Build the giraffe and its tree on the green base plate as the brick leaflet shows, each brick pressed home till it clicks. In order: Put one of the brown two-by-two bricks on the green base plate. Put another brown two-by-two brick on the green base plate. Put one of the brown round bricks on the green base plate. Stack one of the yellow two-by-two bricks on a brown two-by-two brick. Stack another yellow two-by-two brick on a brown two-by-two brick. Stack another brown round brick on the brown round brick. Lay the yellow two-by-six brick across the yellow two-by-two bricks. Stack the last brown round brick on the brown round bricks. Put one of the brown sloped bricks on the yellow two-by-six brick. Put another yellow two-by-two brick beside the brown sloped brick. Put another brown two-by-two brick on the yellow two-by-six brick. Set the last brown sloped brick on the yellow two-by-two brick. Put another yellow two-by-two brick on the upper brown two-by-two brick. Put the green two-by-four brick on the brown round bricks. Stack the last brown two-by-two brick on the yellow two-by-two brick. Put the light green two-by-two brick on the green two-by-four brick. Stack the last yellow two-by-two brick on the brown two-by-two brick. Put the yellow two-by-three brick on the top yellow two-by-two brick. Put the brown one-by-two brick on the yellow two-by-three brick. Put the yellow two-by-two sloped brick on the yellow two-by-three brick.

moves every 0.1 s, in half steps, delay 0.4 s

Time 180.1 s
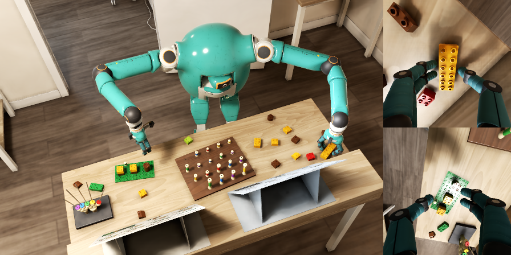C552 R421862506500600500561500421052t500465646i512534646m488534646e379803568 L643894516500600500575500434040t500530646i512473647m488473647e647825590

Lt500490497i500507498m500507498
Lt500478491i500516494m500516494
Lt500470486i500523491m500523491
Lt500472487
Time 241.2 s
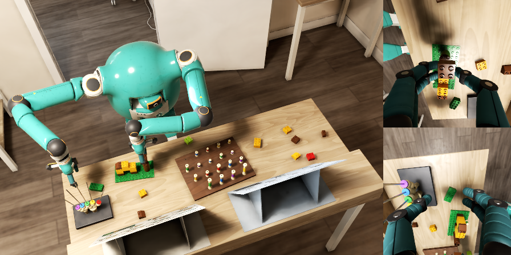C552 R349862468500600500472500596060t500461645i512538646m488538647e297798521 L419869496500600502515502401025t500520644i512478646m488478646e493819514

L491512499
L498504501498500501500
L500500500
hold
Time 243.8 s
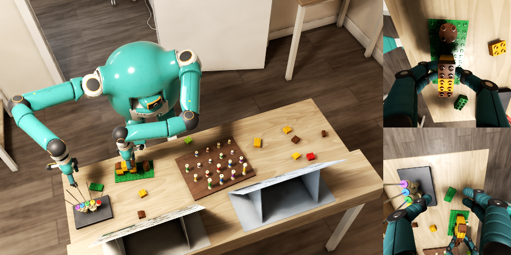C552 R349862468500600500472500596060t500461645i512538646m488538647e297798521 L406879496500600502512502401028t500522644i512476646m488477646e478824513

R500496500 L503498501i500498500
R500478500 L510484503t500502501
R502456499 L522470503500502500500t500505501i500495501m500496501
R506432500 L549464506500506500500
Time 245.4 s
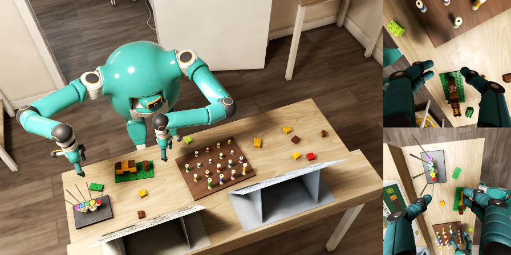C552 R371828459500600501472499596060t500461645i512538646m488538647e313796503 L452866501500600501486501401051t500535646i512466647m488466647e519818524

R571572473 L607494513500518500500
R569576473 L607496513500518500500
R567580472e553530477 L607496513500518500500
R563582475498500501500e558532477 L607496513499518498500
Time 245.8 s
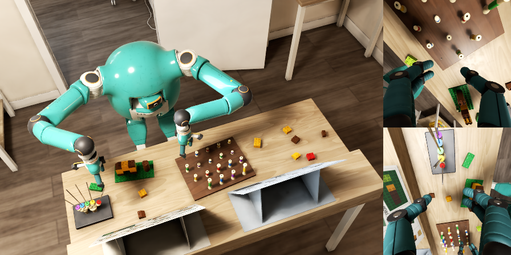C552 R387838453500600501472499596060t500461645i512538646m488538647e326799493 L472864503500600501475501403051t500535646i512466647m488466647e537816538

R560582477 L607496513499518498500
R558586477 L607496513500518500500
R554584479 L607496513500518500500
R545580484 L608498513499518498500
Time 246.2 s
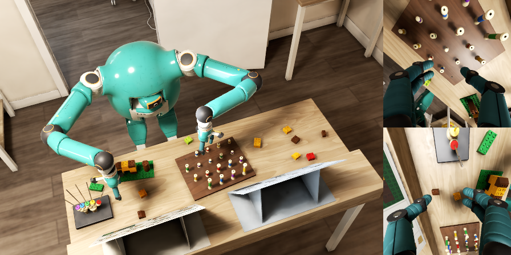C552 R402855447500600501472499596060t500461645i512538646m488538647e339807486 L495863506500600501462500408051t500535646i512466647m488466647e550813556

R536570487 L608498513499518498500
R522552490 L607500515500518500500
R511538494 L605500514500518500500
R506518498 L607498513499518498500
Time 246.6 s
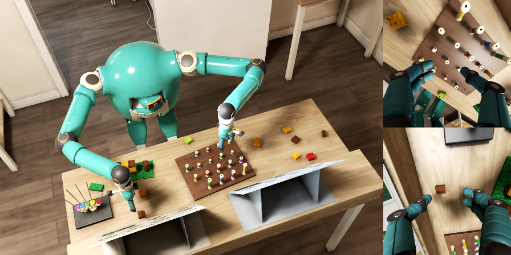C552 R416875442500600501472499596060t500461645i512538646m488538647e351816482 L521862509500600500448500414051t500535646i512466647m488466647e556808573

R502506499 L605498514499518498500e500482530
L594500513499516498500
L581500512499514498500
L558504507500510500500
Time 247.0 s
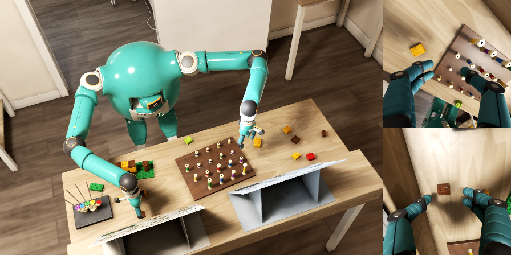C552 R420885440500600500472500596060t500461645i512538646m488538647e358822482 L541862511499600500439500421052t500535646i512466647m488466647e558804584

L537500504500506500500
L518500502
hold
hold
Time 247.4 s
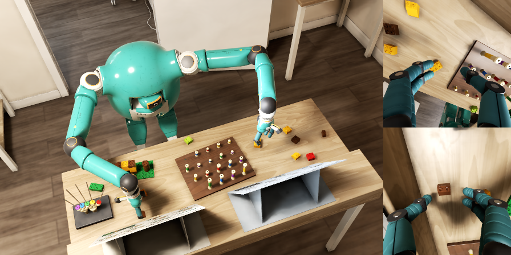C552 R420886440500600500472500596060t500461645i512538646m488538647e358823482 L563862514500600500429500429052t500535646i512466647m488466647e558802588

hold
R501522497500498500500t500502500i500498500m500498500
R502542495500496500500t500509499i500494500m500494500
R502548495500496500500t500505500i500495500m500495500
R501538496t500504500i500497500
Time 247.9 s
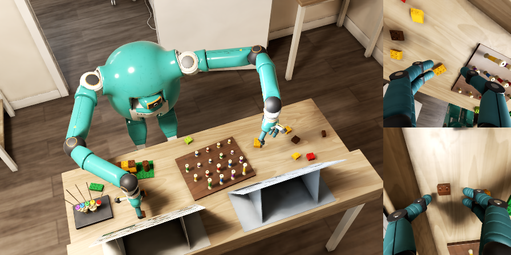C552 R420885440500600500472500596060t500461645i512538646m488538647e358823482 L566862514499600500428499431052t500535646i512466647m488466647e558802588

R500528500t500513497i500489498m500489498
R500516500t500502500i500499500m500498500
Rt500512497i500490498m500490498
R500502500t500496502i500501501m500501501
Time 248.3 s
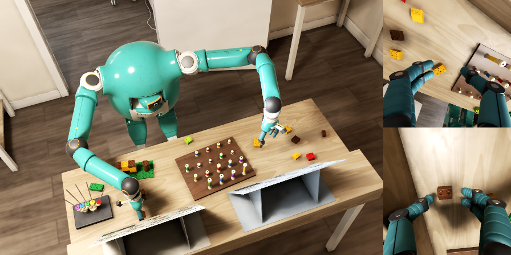C552 R421891439500600500470500595053t500465645i512535646m488535647e359826482 L566862514500600500428500430052t500535646i512466647m488466647e558802588

R500502500t500501501i500498501m500498501
Rt500501502i500492501m500497501
hold
Rt500504500i500495500m500496500
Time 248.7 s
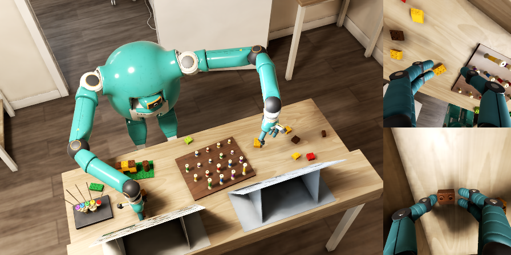C552 R421896439500600500469500595039t500473644i512529646m488528646e360828483 L566862514500600500428500430052t500535646i512466647m488466647e558802588

Rt500505500i500496500m500495500
Rt500500499i500501500
Rt500505498i500496499m500497499
Rt500518494i500487496m500488496
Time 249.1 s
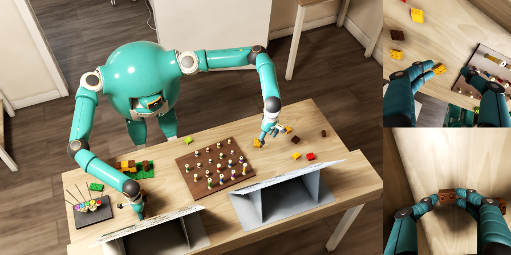C552 R421896439500600500469500595031t500475645i512522646m488524646e360828483 L566862514500600500428500430052t500535646i512466647m488466647e558802588

Rt500529488i500479492m500480493
Rt500531485i500475490m500476491
hold
Rt500528487m500477491
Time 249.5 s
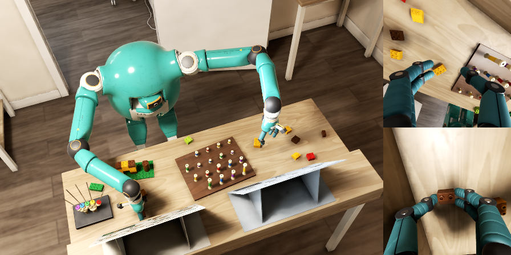C552 R421896439500600499469501595029t500475645i512521646m488522647e360828483 L566862514500600500428500430052t500535646i512466647m488466647e558802588

Rt500526488i500476491
Rm500478492
Ri500477491
R500500500t500525489
